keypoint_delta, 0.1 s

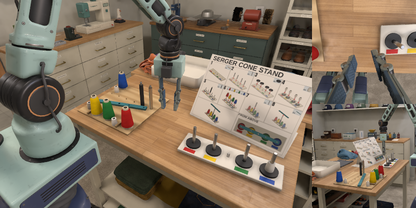R 40 423 655, 1 100 0, 95 -1 -31, 35. Base. Camera 597, -1 54 84, 100 3 0

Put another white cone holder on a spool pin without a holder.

R447502531496500494500500508 B500500500
